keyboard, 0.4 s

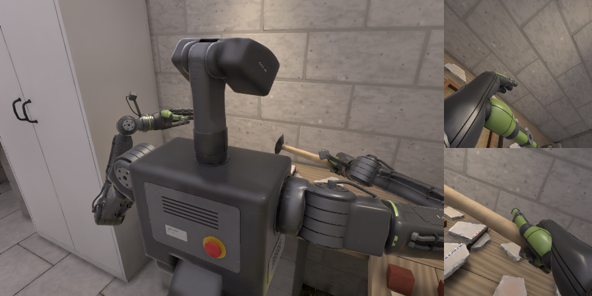R 353 450 768, -17 85 51, 43 -40 81, 0, tips 65 97 77, 21 34 65, 6 34 56, -11 33 52, -28 41 69. L -132 280 942, 99 0 -11, -11 -6 -99, 96, tips 15 12 123, 21 -106 124, 4 -106 125, -13 -107 122, -28 -104 102. Base. Camera 603, -1 41 91, 100 2 0

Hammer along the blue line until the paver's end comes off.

R> d17 f55 s7 k7 q1 l7 L> d2
